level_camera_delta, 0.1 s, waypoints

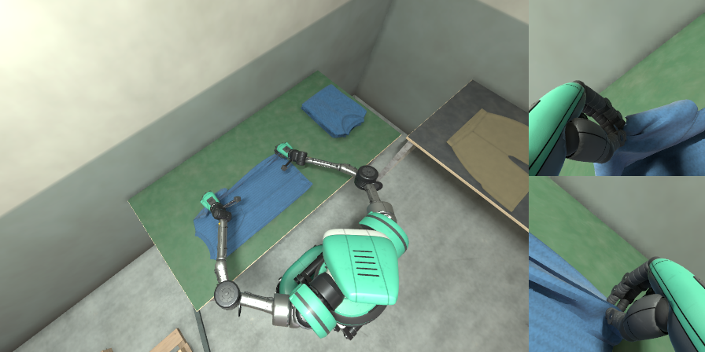R 35 1315 743, -20 95 24, -62 -31 72, 2, tips 16 42 123, 21 60 126, 4 59 125, -12 53 121, -28 55 109. L -322 1238 435, -21 95 22, 61 30 -73, 0, tips 15 -46 122, 20 -58 126, 4 -55 124, -12 -51 122, -28 -53 109. Base. Camera 1366, -4 91 42, 100 4 0

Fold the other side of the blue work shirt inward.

R497501504500500500498t502520491i499485494m501493497r500501501l500500500 L496501504499499500500t503482492i499516494m500505498r500499500l500500500 B496500500
